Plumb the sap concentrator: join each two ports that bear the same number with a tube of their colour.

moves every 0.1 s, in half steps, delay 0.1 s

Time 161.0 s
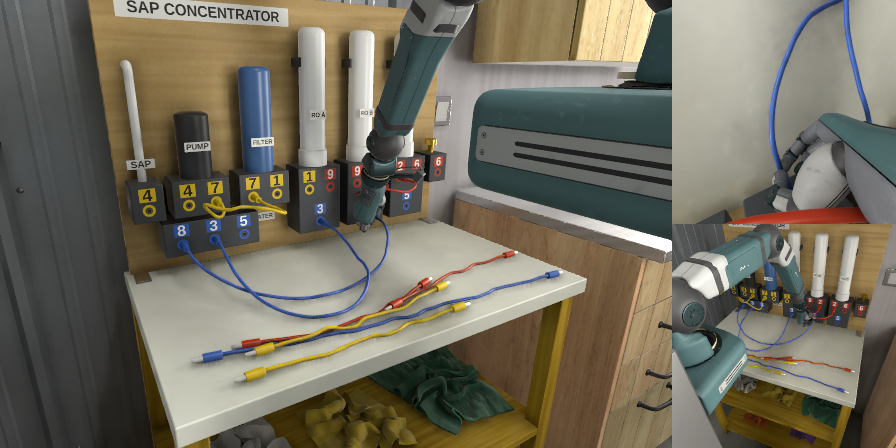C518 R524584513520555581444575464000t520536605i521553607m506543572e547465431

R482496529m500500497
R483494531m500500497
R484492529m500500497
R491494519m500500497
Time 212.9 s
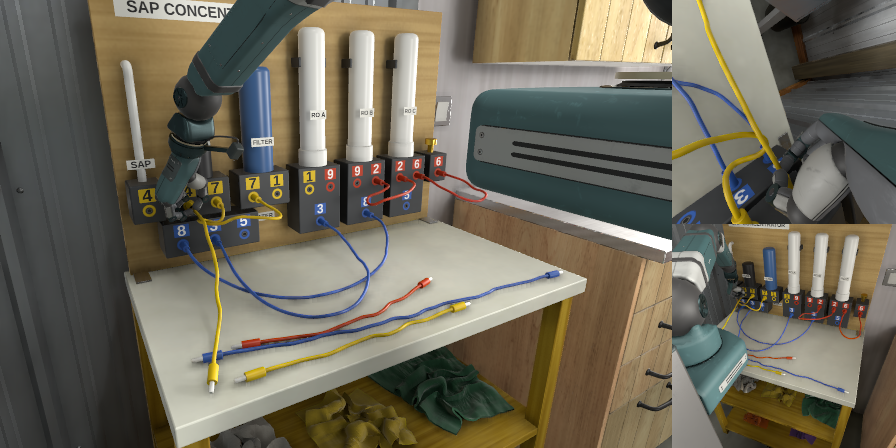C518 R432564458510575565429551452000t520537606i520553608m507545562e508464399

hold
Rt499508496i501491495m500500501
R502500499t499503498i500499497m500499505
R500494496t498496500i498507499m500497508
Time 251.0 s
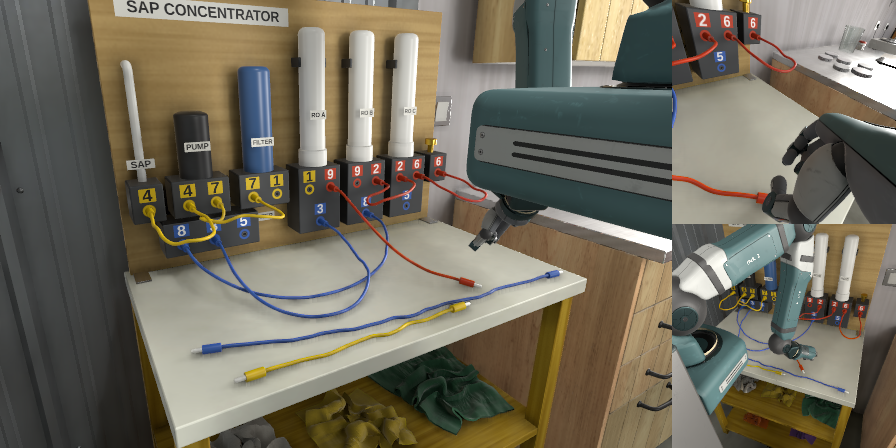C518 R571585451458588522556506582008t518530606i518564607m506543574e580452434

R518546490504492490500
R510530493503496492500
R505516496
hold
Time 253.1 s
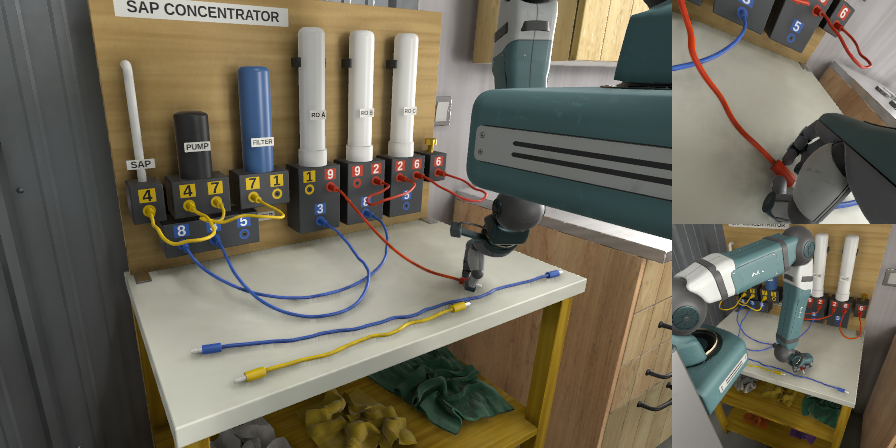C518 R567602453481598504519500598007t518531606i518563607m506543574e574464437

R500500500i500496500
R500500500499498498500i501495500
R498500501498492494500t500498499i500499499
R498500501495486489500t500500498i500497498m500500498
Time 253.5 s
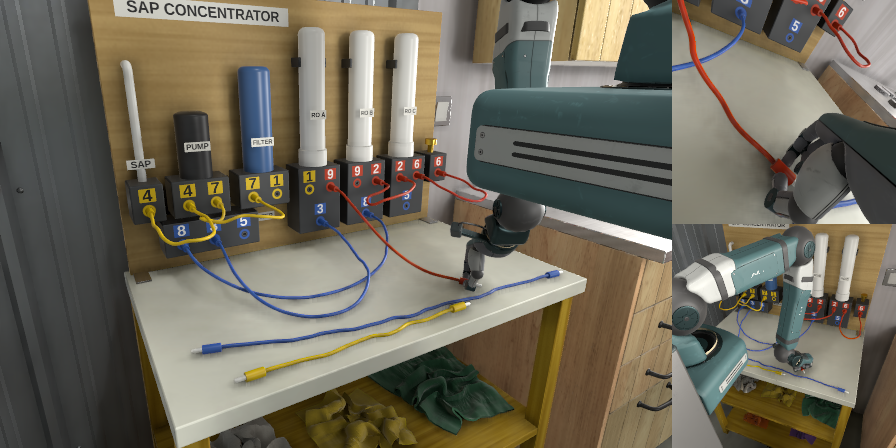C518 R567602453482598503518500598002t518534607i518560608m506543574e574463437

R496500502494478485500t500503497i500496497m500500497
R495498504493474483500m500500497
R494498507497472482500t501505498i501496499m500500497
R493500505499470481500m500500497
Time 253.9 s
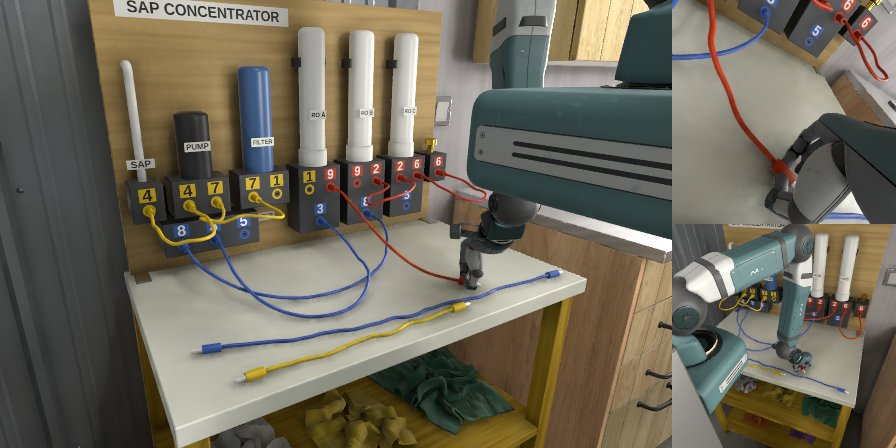C518 R567602453493600497502503600002t518534605i518558607m506543571e573461436

R494500502500470480500m500500497
R494500502501470482500t500505498i500495498m500500497
R493500505503470481500m500500497
R493500505506470482500
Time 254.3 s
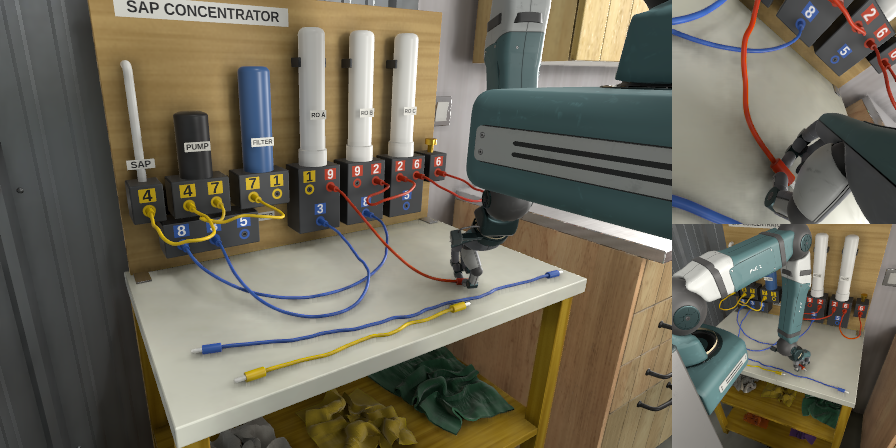C518 R566602454508600498480504598002t518534606i518558607m506543567e571460436

R493500503506472482500t500506498i501495498m500500497
R493500503506472482500
R493500503507470482500
R493500503509472481500m500501498
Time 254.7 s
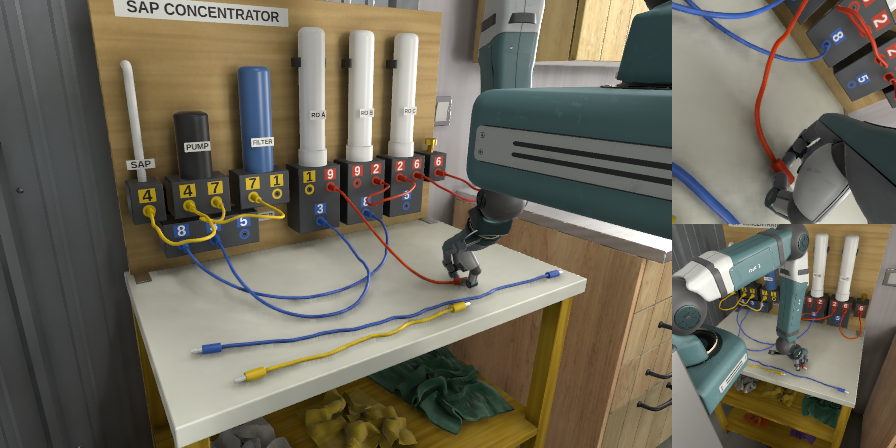C518 R565602456523597507457504590002t518534606i518558607m506543564e568461436

R494502502510472483500
R494502502512472482500
R493500503512472482500
R493500503514474481500
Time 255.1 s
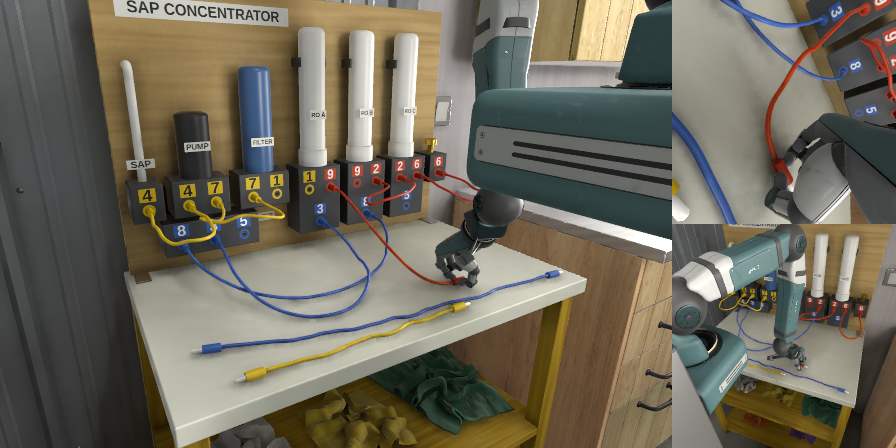C518 R565602457532593519442504581002t518534606i518558608m506544563e566463436

R494502502516474482500
R496502502516476482500
R498502501518476481500
R497502499521478482500
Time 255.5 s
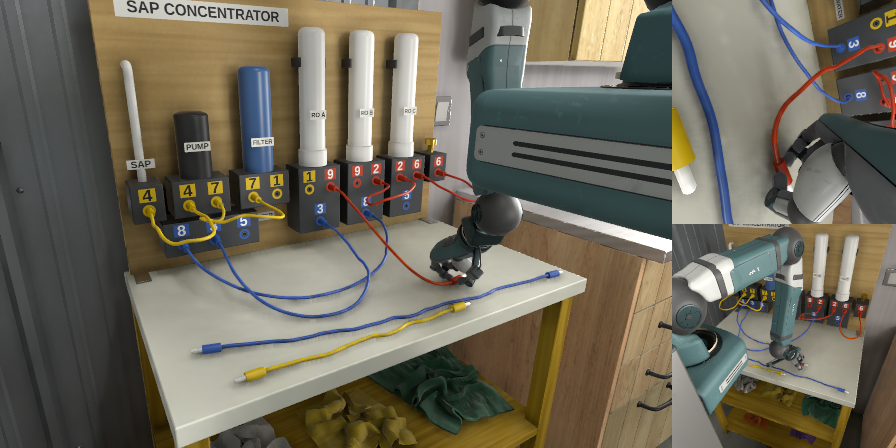C518 R564601458539584538426504567002t518534606i518558608m506544563e564467436

R499502498518482486500
R499502498514486487500
hold
hold
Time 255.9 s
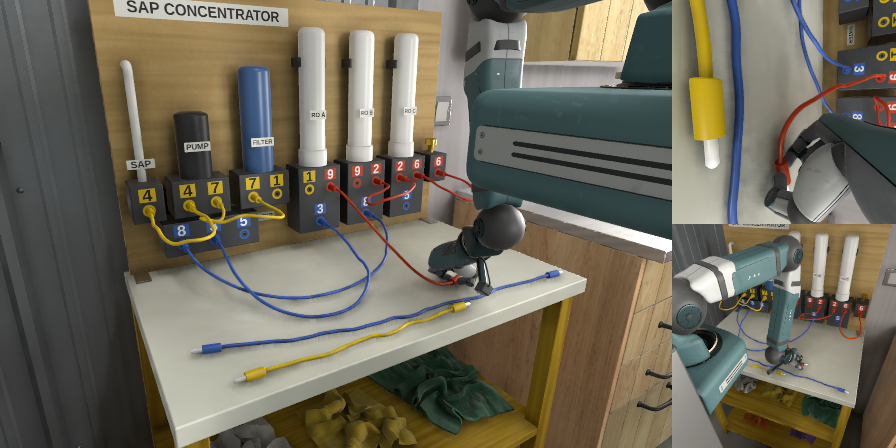C518 R564601458542576550420504560003t518534606i518559608m506544563e563472436

hold
hold
Rt500510495i502491495m500500501
R500498500t501516491i503486491
R500484500t501517490i503484490
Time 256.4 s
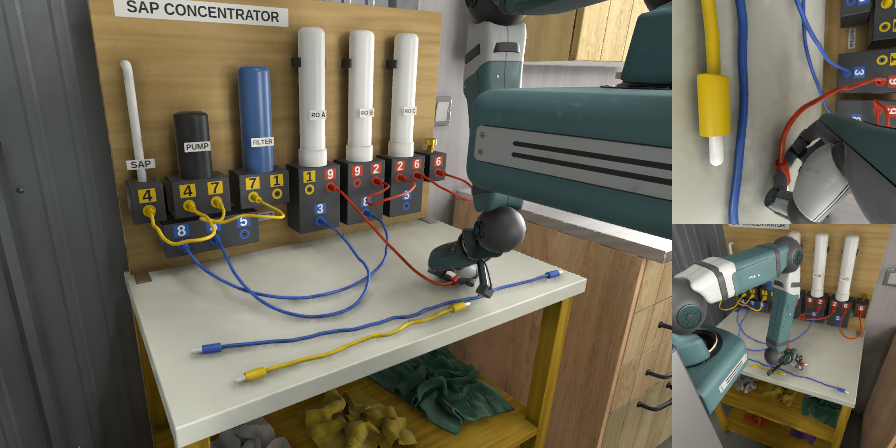C518 R564601458542576550420504560002t519534606i519559608m506544563e563471436

R499464503500496496500
R497444503496488486500m500501499
R495428504494482481500
R493416505492478477500
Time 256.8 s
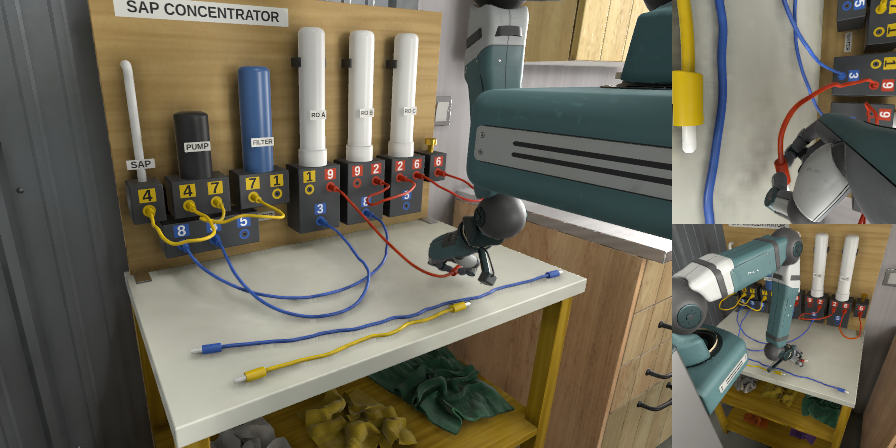C518 R563592459544574552417510555003t519534607i519558608m506545563e562458434

R492408508492476475500
R488408512491474473500
R484412518490472476500
R476420525491472478500
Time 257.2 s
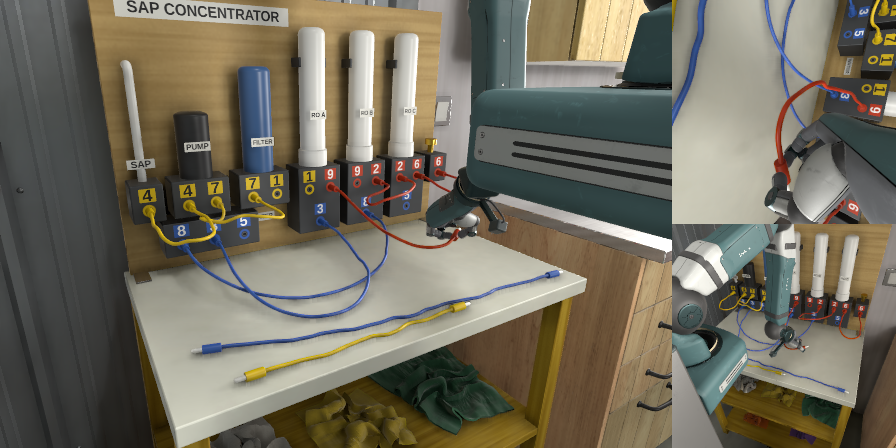C518 R561570462547568556412531536003t518534607i519558608m506545562e562435425

R467432536492472477500
R457448547493470479500
R449464554491470480500
R444478556491468480500
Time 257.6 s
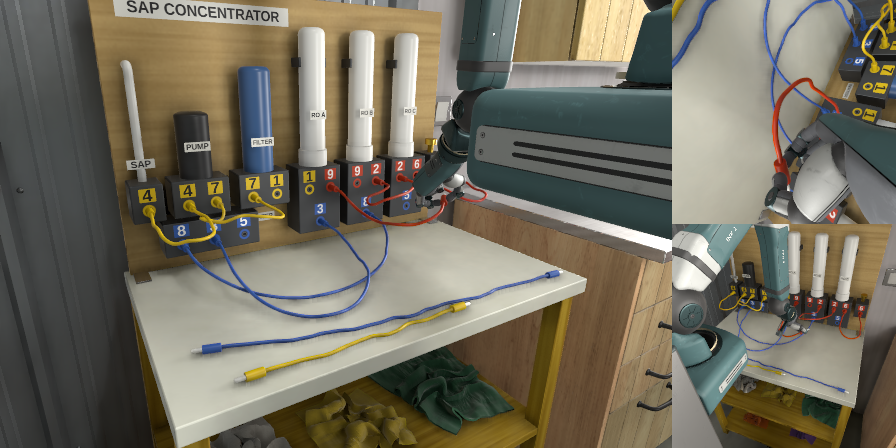C518 R553559469544564562412545516003t518534607i519558608m506545562e560423416

R442488559494468481500
R441496560494468481500
R439500561494470481500
R439504561493470483500
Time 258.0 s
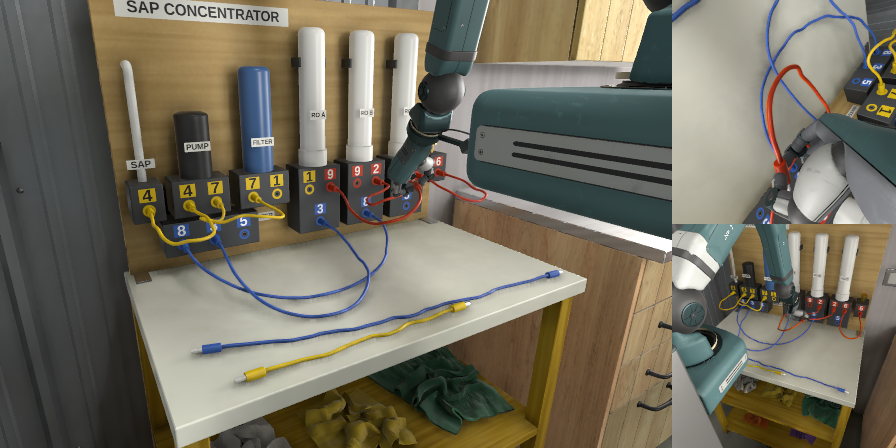C518 R541557483538562569419558493003t518534607i519558608m506545562e555426417

R440506562495468483500
R440512564494468481500
R442518564493468483500
R452524557494472485500
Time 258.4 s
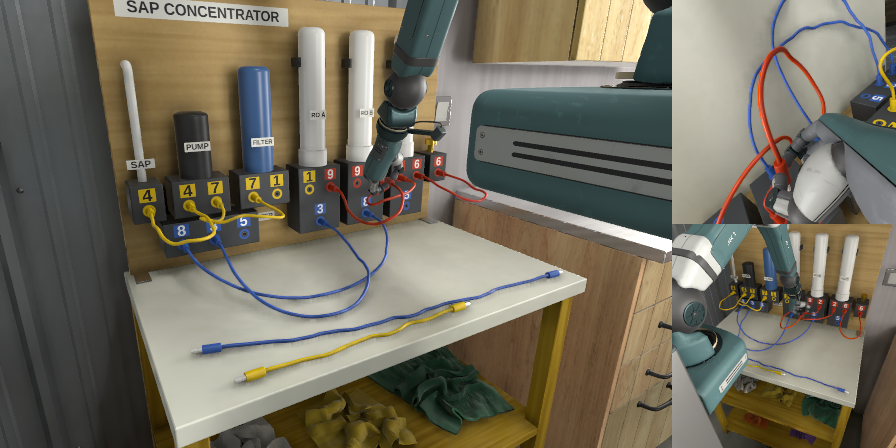C518 R528559497529561574431567472002t518535606i519558608m506545562e549436421

R466526547495478489500
R477522534497484493500
R486516519498490494500
R493508509
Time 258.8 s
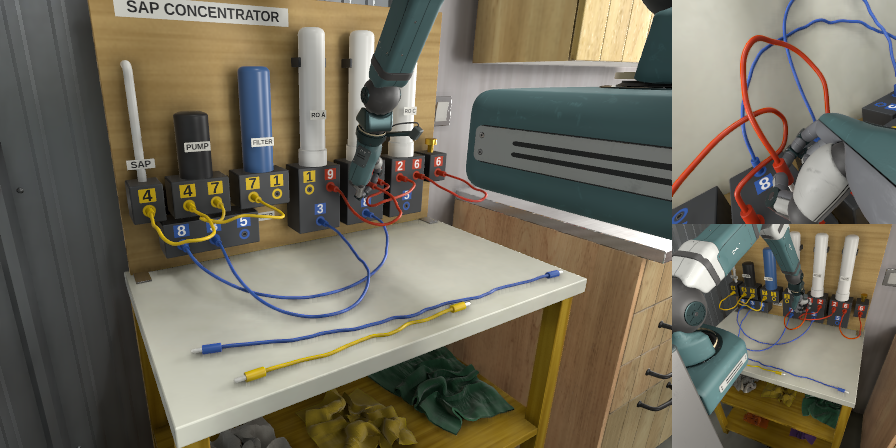C518 R521564506523561576443571460002t518535606i519558607m506545562e547446425

hold
hold
hold
R497500503496506502500
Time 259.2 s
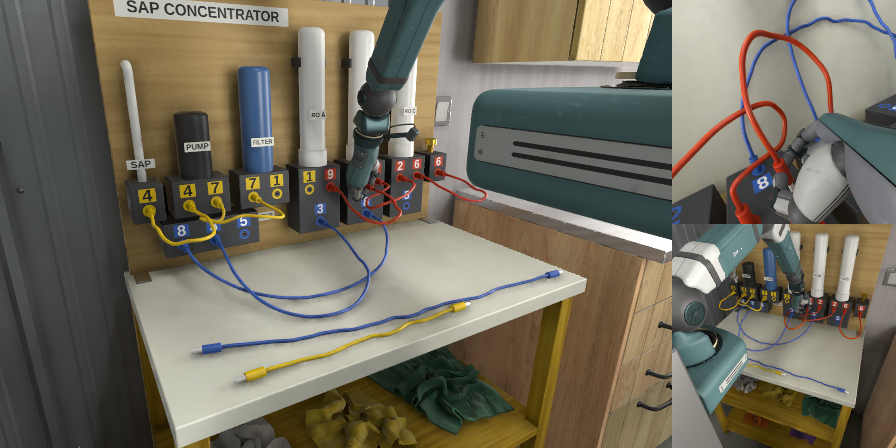C518 R520564507523561576443571459002t518535606i519558607m506545562e547446425

R495500509493512503500
R494502511490514502500
R494502511490514502500
R494500511
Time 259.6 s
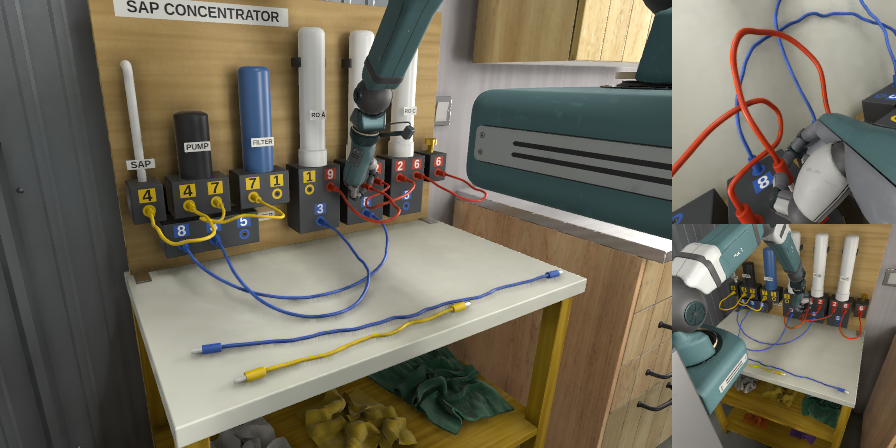C518 R519565509530567568438568461002t518535606i519558607m506545562e546450426

R494498511
R493500509
R491498510
R491496508
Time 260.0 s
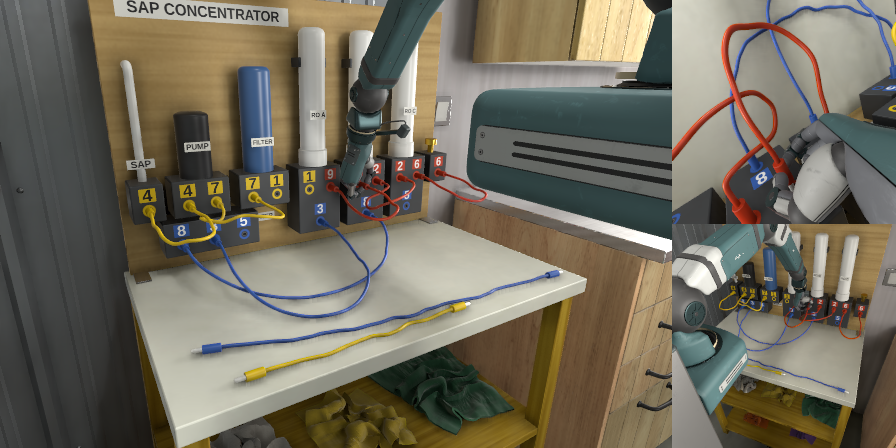C518 R518565511530567568438568461002t518535606i519558607m506545562e545452427

R492492506
R495494509
R498498510
R496500510t502517491
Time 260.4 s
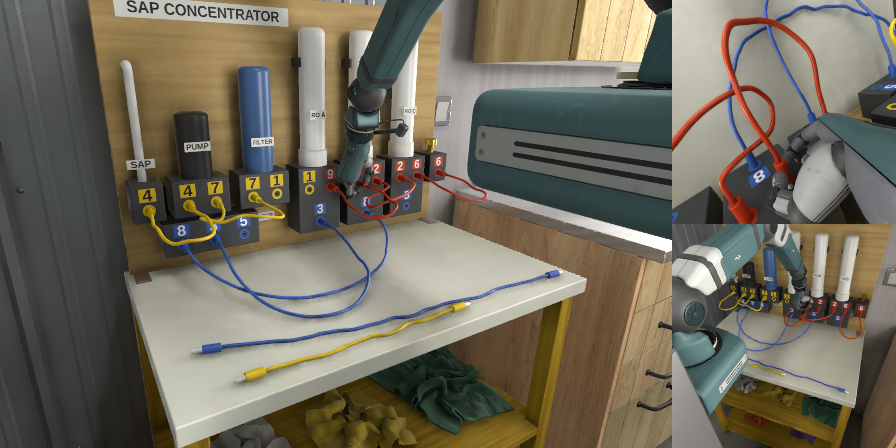C518 R518565511530567568438568460002t518535606i519558607m506545562e545453427

R494500511
hold
R495496509
hold
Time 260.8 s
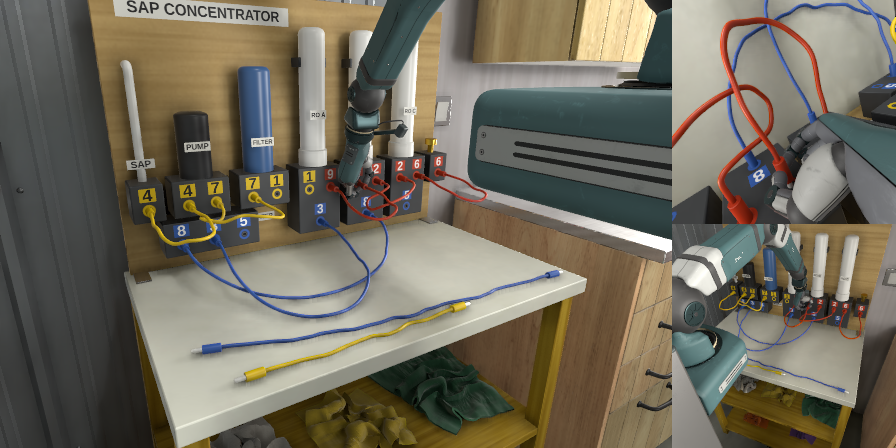C518 R517565512529567568438568461002t519535606i519558608m506545562e545453427

hold
hold
hold
R498498501t501512494i501488493
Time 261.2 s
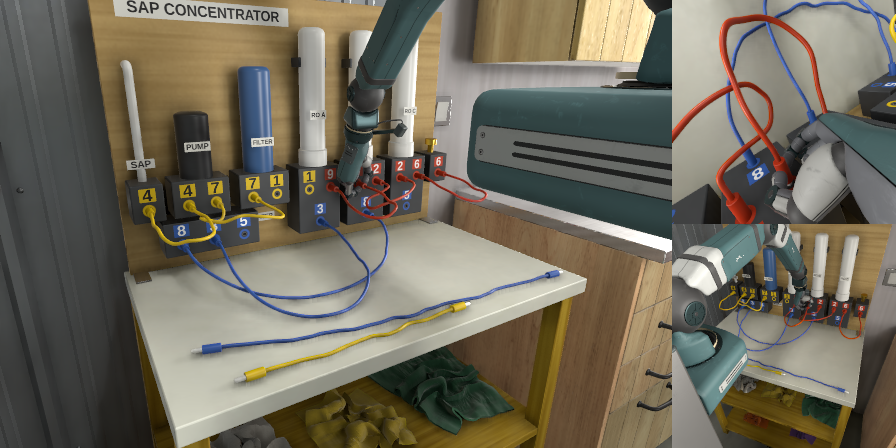C518 R517565512529567568438568461001t519535606i519558608m506545562e545454427

R501500497t500504498i500495498
R504500490t500499500i500501500
R510500478t500496501i500503500
R517500469t501497501
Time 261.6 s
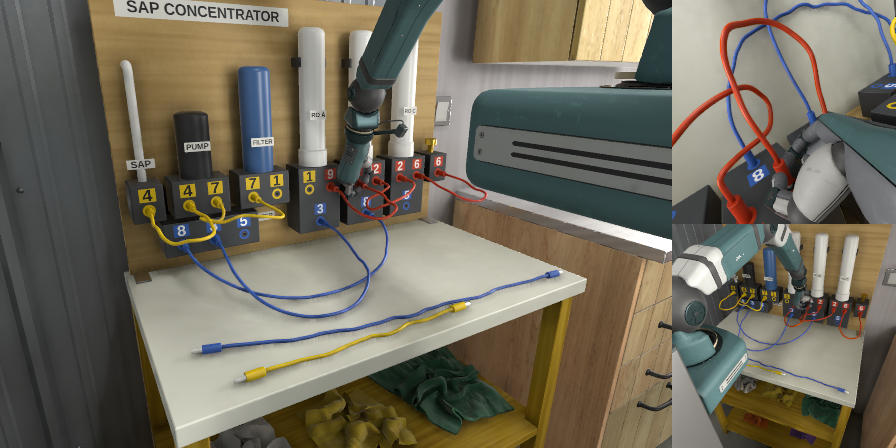C518 R518565509529567568438568461005t518533607i518560608m506545562e545451427

R518498471i501502500
R510500483t500500499i500502500m500499502
Rt499500499m500498506
Rm500498507
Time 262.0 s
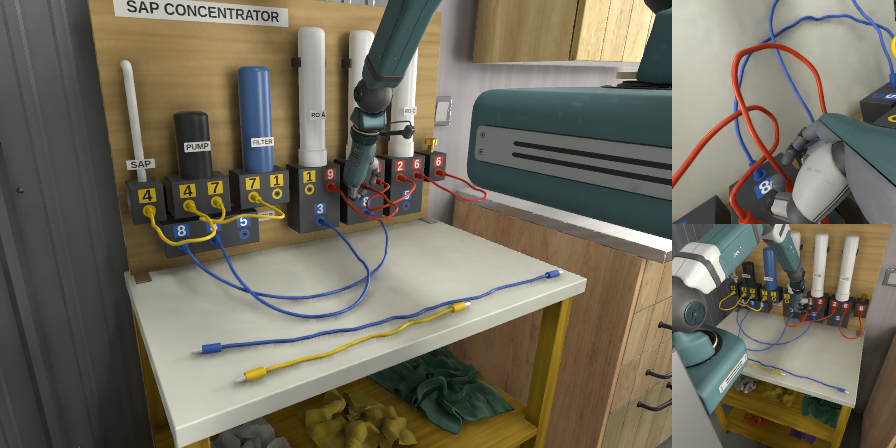C518 R520565506529567569438568461006t518532606i518562608m506544566e546448426

Rm500499507
Rt499505500i500495500m500500507
R501500502
Ri500495500
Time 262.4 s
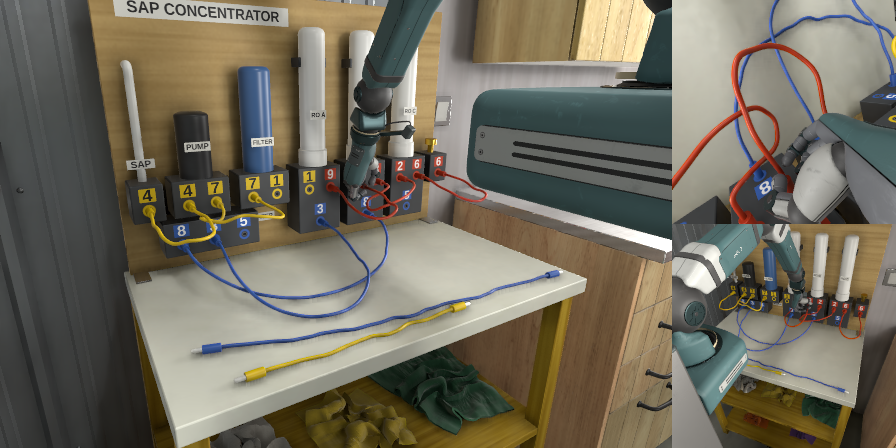C518 R520565506529567568438568461000t517536606i518559608m506543574e546448426

R499500503t500502500i500495500
R499500503i500495500
R499500503t500501500i501495500
R498500505t500496500i501494499
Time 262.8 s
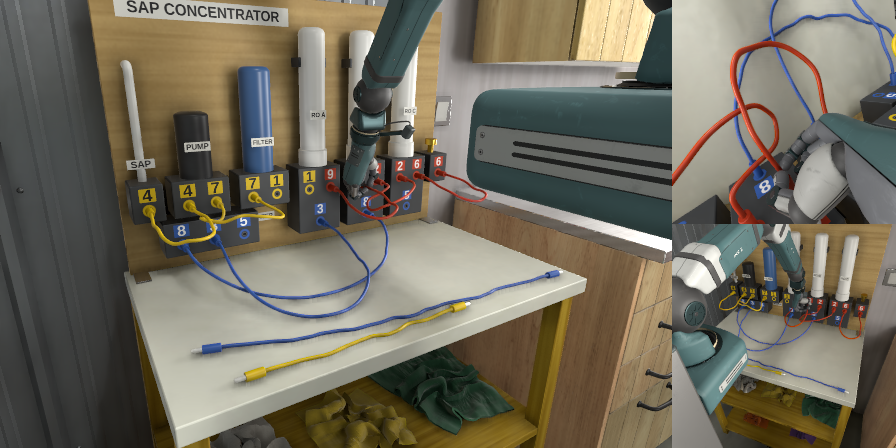C518 R520565507530567568438568461000t518537606i519554609m506543574e546448426

R497500508
R496500510i501495498
R493498514t500501500i500499499
R489496520t500505498i500497498m500500499
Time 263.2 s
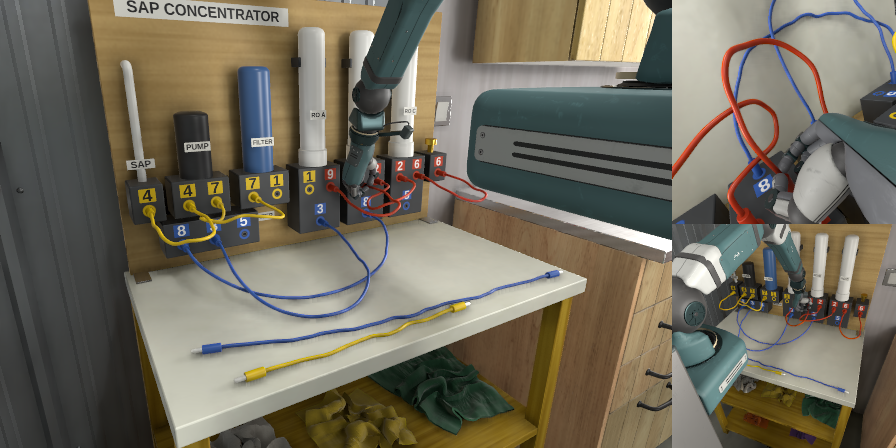C518 R519565508530567568438568461000t519534606i520551607m506543574e546450426

R488494523t500509496i501494496m500500497
R484494529t500510495i502491495
R482494534m500500497
R481494536m500500497
